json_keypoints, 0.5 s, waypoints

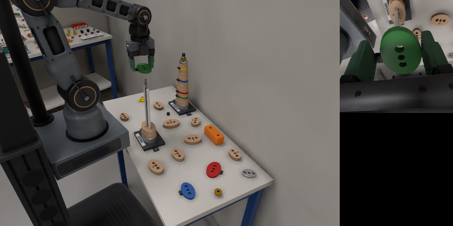R 323 7 333, 1 1 -100, 97 -25 0, 64. Base. Camera -155 -781 723, 51 65 -56, 79 -62 0
{"arm": {"points": [322.6, 6.3, 453.4, 282.8, 18.0, 333.2, 364.0, -3.1, 333.6]}, "base": [0.0, 0.0, 0.000]}

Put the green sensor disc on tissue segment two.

{"arm": {"points": [300.0, -35.6, 439.4, 261.7, -26.9, 319.4, 338.4, -43.6, 319.4]}, "base": [0.2, 0.0, 0.001]}
